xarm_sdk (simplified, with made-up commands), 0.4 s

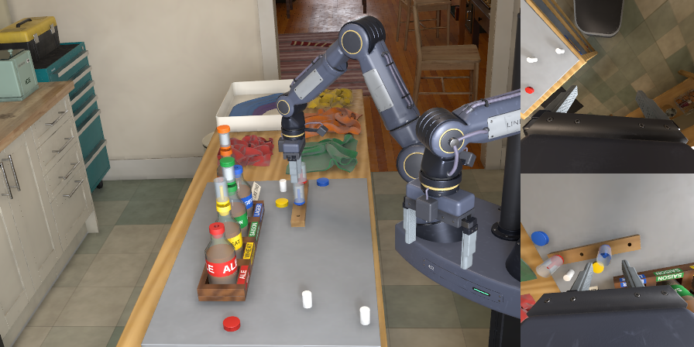R 140 -598 998, 1 0 -100, 79 61 0, 53. L 430 119 1189, 0 0 -100, 0 100 0, 110. Base. Camera 1246 708 1829, -54 -72 -43, -77 63 -9
right.set_servo_cartesian([140.1, -597.5, 997.7, 179.8, 0.3, 127.7])
right.set_gripper_position(410)
left.set_servo_cartesian([429.5, 119.3, 1188.8, 180.0, -0.1, -180.0])
left.set_gripper_position(850)
base.move(0.0, 0.0, 0.0)

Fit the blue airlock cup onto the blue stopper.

right.set_servo_cartesian([134.7, -598.4, 991.7, 179.8, 0.2, 127.2])
left.set_servo_cartesian([429.3, 119.3, 1188.8, 180.0, 0.0, -180.0])
base.move(0.1, 0.1, 0.0)
